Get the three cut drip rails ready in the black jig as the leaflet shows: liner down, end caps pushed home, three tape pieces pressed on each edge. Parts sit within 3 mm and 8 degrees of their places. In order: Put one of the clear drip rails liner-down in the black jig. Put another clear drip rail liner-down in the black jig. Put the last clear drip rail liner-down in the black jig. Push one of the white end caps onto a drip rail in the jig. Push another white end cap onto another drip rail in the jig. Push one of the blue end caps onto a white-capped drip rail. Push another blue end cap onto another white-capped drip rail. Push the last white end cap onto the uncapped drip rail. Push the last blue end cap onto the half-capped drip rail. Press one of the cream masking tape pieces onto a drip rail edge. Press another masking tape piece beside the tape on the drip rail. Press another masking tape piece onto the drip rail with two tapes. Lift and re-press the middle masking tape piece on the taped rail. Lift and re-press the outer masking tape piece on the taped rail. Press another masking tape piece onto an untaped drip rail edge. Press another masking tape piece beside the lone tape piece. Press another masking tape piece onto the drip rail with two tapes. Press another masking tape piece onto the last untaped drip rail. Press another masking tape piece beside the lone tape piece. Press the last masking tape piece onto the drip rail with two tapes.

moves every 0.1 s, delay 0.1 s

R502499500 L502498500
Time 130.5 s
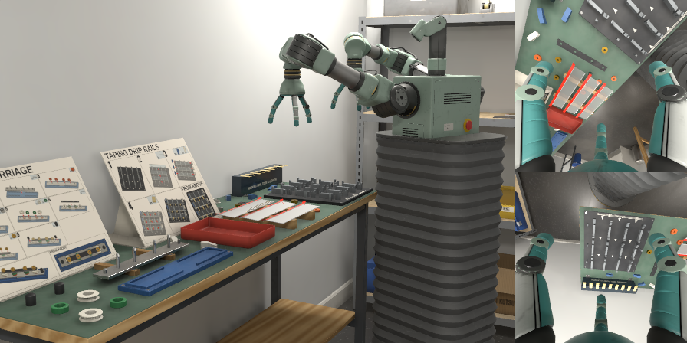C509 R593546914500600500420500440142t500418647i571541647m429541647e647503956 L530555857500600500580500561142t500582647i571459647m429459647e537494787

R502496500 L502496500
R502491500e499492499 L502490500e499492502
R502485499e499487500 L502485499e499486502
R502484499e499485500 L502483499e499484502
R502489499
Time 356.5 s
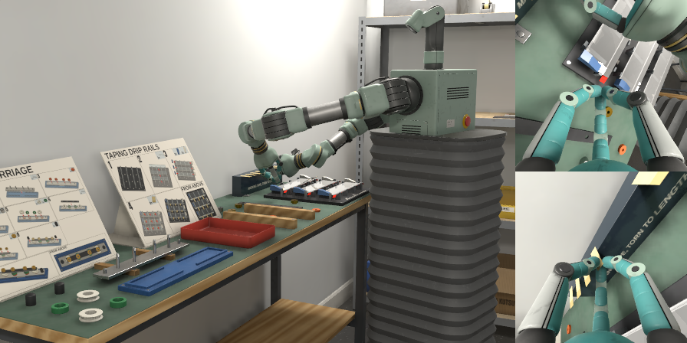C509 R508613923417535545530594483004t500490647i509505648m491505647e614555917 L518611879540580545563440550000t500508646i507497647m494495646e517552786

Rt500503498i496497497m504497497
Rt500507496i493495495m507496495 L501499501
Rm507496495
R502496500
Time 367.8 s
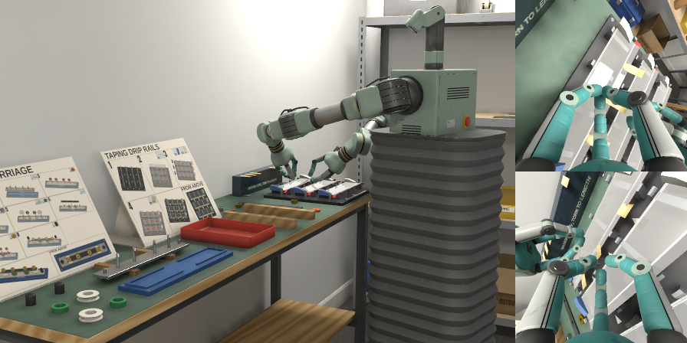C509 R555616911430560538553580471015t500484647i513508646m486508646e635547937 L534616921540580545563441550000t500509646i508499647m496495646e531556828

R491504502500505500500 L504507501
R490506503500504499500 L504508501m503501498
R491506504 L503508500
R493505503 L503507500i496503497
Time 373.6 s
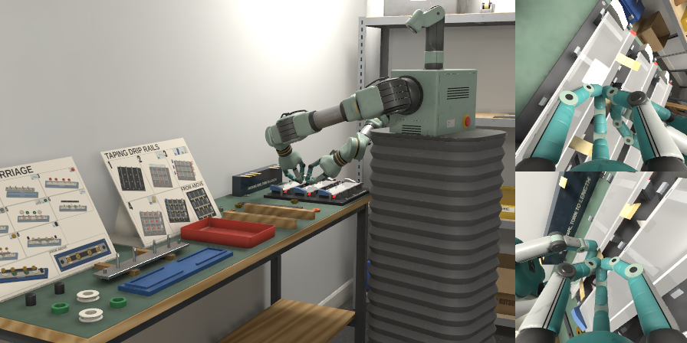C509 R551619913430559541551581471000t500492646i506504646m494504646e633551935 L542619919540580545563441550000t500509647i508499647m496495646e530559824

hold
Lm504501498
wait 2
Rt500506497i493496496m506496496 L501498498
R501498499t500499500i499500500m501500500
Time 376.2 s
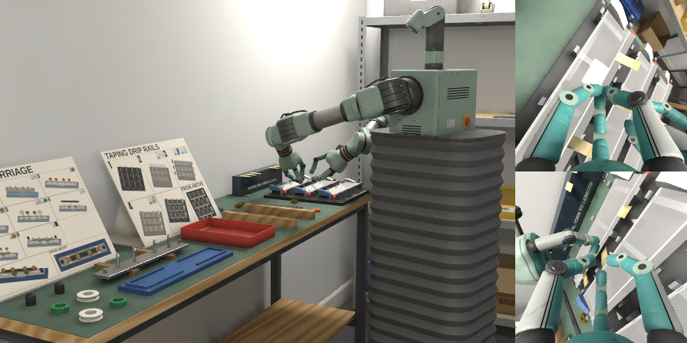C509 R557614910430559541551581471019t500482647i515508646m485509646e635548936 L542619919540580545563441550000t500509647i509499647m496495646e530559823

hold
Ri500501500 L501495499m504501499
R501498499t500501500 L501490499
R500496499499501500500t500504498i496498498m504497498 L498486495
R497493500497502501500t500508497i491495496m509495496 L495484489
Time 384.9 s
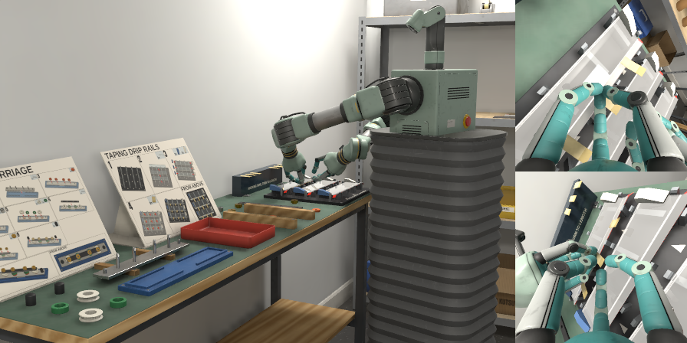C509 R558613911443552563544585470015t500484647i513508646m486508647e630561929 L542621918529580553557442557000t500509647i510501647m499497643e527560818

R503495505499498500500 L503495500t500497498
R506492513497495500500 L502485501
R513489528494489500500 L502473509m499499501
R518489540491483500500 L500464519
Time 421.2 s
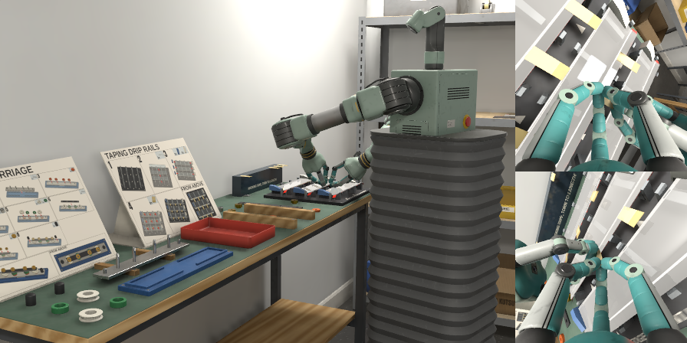C509 R573620901430559541551581471000t500492647i506504647m494504646e644563936 L564620906540580544563441550001t500509646i511502646m500495645e525562812

Rt500499500i501500500m499500500
Rt500498500i502501500m498501500
Rt500497500i503502500m497502500
Rt500496500i504503500m496502500
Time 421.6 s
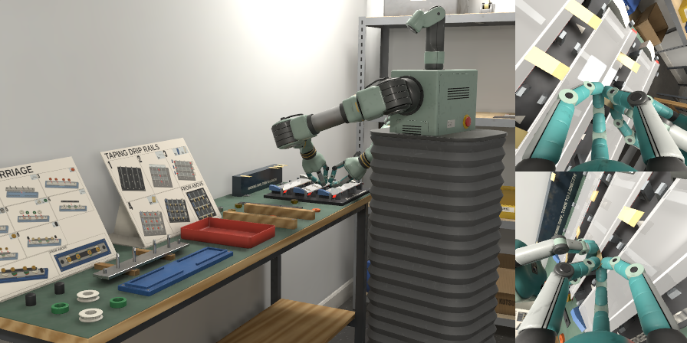C509 R573620901430559541551581471002t500490647i507505647m492505646e644563936 L564620906540580544563441550001t500509646i511502646m500495645e525562812

Ri506503500m496502500
Ri507503500
Rt500499500i507502501
Li495501498
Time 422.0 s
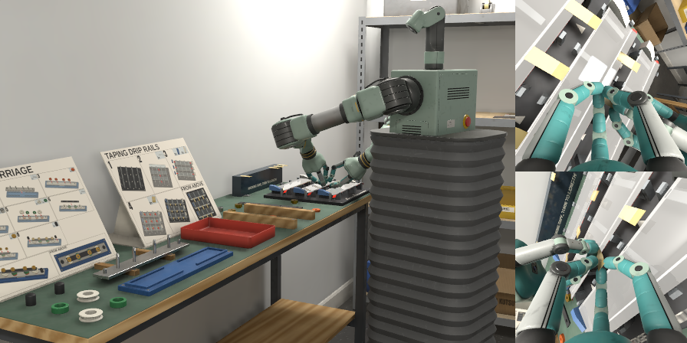C509 R573620901430559541551581471011t500486647i510508646m488507646e644563936 L564620906540580544563441550001t500509646i511502646m500495645e525562812

Rt500498500i507502501m498501500
R503498499i505501501
R504497498i500500501
R506496496i498499500
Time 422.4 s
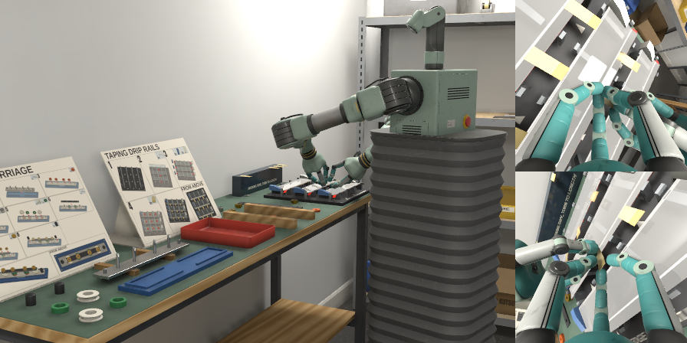C509 R574619901430559541551581471017t500484647i516509647m487508646e644563936 L564620906540580544563441550001t500509646i511502646m500495645e525562812

R508495495
R511495494
R512494493
R512493493
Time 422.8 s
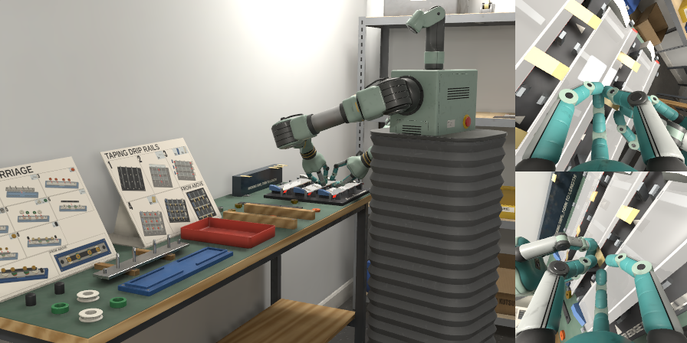C509 R576618900430559541551581471016t500484647i515508647m486508646e645564936 L564620906540580544563441550001t500509646i511502646m500495645e525562812

R511491494 L501500499
R508489495 L502501499
R506487496 L502503499
L503505498
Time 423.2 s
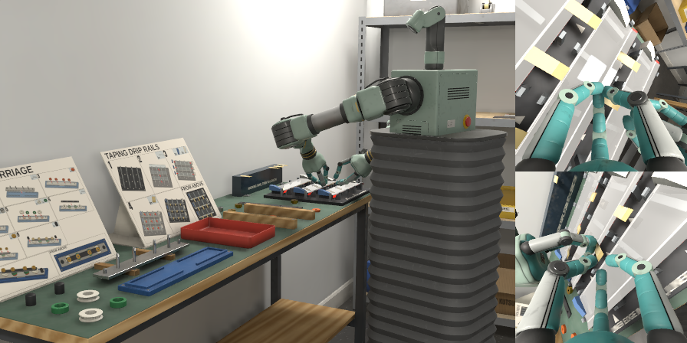C509 R579616898430559541551581471016t500484647i514508647m486508646e646565936 L564621906540580544563441550001t500509646i511502646m500496644e525562812

R502494499 L503506498
Li495501498m499500500
L503505499500500500500
hold
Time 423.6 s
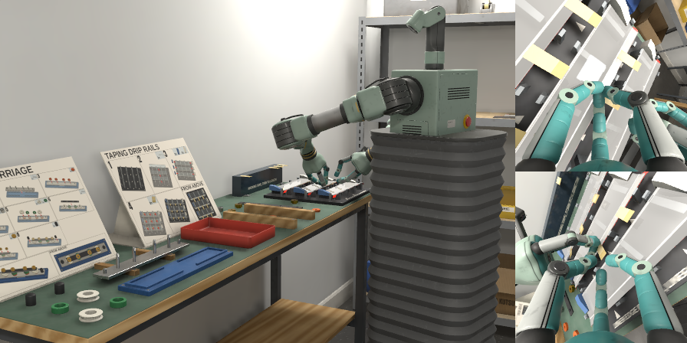C509 R580614898430559541551581472016t500484647i514508647m486508646e647565937 L564621906540580545563441550001t500509646i512503646m502497643e525562812

Lm497499502
hold
hold
L501500500
L499495500
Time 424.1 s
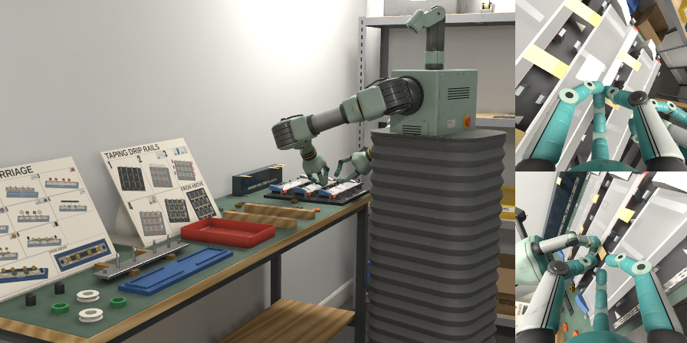C509 R579614898430559541551581471016t500484647i514508647m486508646e647565937 L564621906540580545563441550001t500509646i512503646m502497642e525562812

L495488497
R500497499 L490481491
R497493499 L482478477
R490488499 L474480462
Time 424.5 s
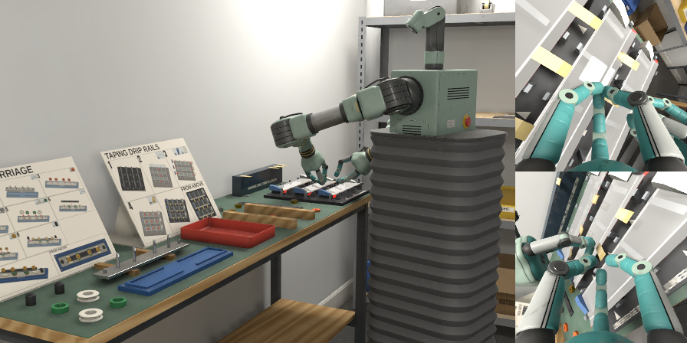C509 R579614898430559541551581471016t500484647i514508647m486508646e647565937 L562618905540580544563441550001t500509646i511502647m499495644e524561811

R473486497501500502500e479485496 L469486447
R454487495502499504500e467484489 L465490438
R435491491503499507500e456486481 L463494432
R424494489504499508500e450490473 L463495430m500501500
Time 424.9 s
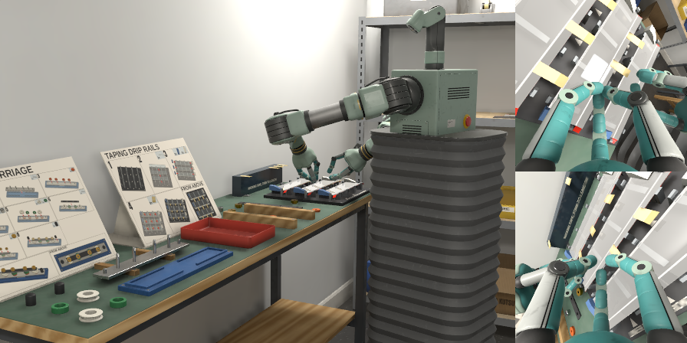C509 R570610898429557541549582473016t500484647i514508647m486508646e641562936 L552614889540580545563441550001t500509646i511502647m499495644e519556796

R418497487504499509500e448492467 L463495430
R417498486504499509500e449493463 L464495430
R417498486504499509500e451494459 L465495430
R417498487505499509500e452493455 L466495433
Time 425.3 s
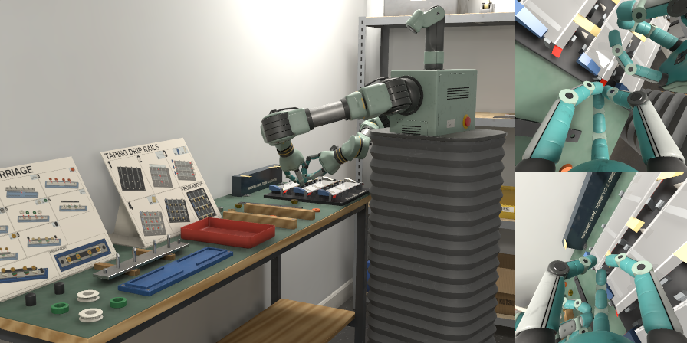C509 R543610894424548543542588477016t500484647i514508647m486508646e625559926 L539613866540580545563441550001t500509646i511502647m499495645e517553773

R417498487505499509500 L471495443m501501500
R419499489504499509500 L478496456
R428500495503499507500 L487497474
R439502503502499505500
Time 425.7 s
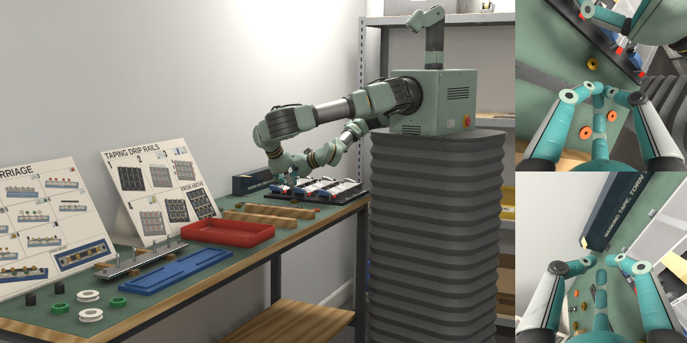C509 R516610890419538545533592481016t500484647i514508647m486508646e610558911 L529612848540580545563441550001t500509646i511502647m500495645e519548755

R456502508
R471502510501499502500
R485501507
R494500504
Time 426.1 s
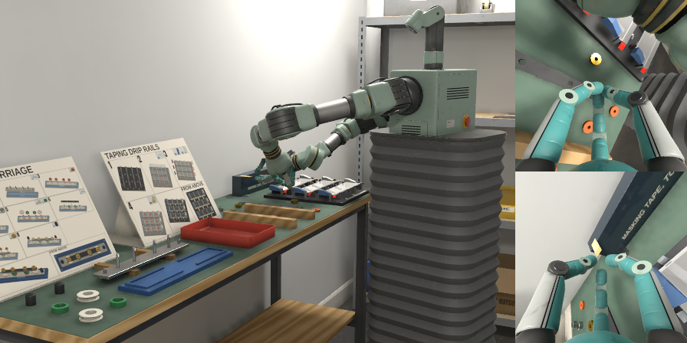C509 R501610892418535545530594483016t500484647i514508647m486508646e603558900 L528611846540580545563441550001t500509646i511502647m500495645e520547753

hold
hold
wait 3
R503498501
hold
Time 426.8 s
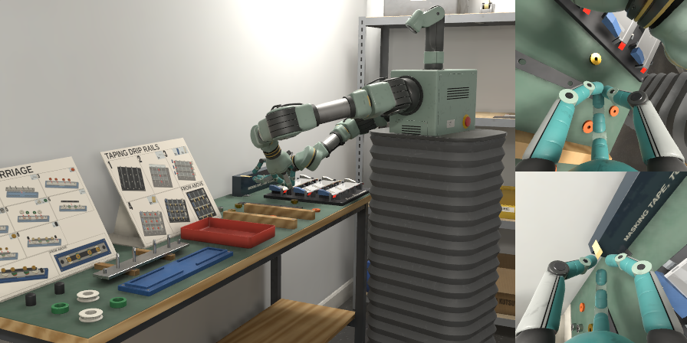C509 R499611893418534545530594484016t500484647i514508647m486508646e602558898 L528611846540580545563441550001t500509646i511502647m500495645e520547753

hold
hold
R499500502
R495502505
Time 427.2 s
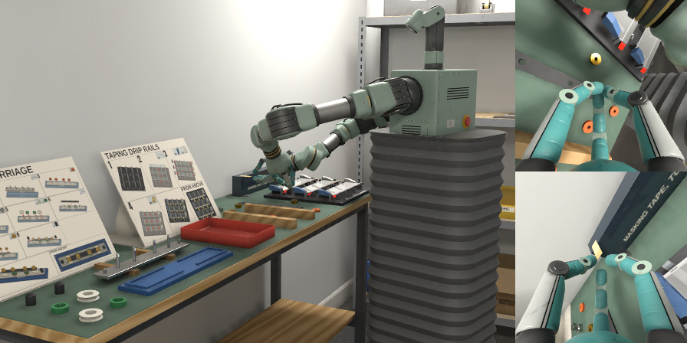C509 R500611893418534545530594484016t500484647i514508647m486508646e602558899 L528611846540580545563441550001t500509646i511502647m500495645e520547753

R490503507
R488503509
R488502508
R491501507t500504500i496498500m503498500
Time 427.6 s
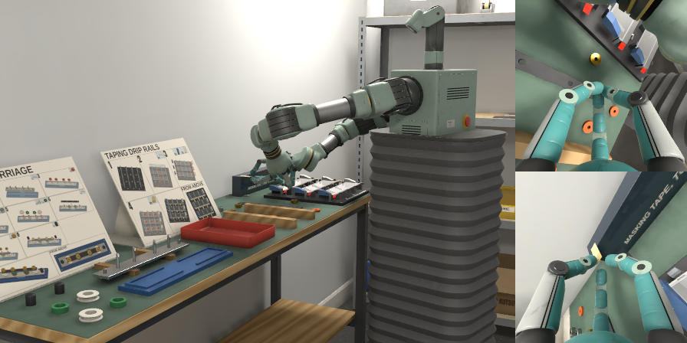C509 R497612895418534545530594484016t500484647i514508647m486508646e601558896 L528611846540580545563441550001t500509646i511502647m500495645e520547753

R495500504t500505500i495498500m504497500
Rt500505500i495498500
Rt500505500i495497500m504497500
Rt500505500i495497500m504498500
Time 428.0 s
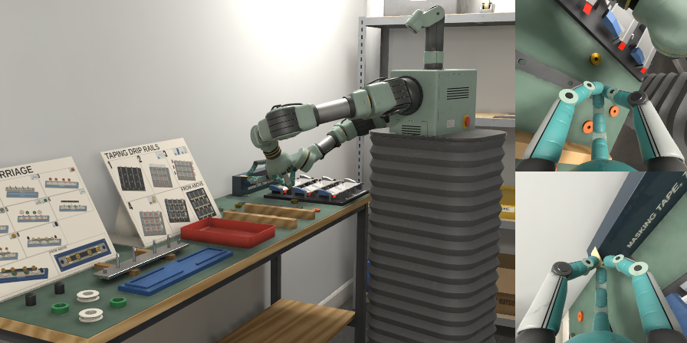C509 R494613897418534545530594484008t500489647i511506647m489506647e600559894 L528611846540580545563441550001t500509646i511502647m500495645e520547753

Rt500501500i495497500m504497500
R502498501t500500499i499499499m505497499
Rt500503498i497498498m502498498
Rt500508497i494496496m506497496
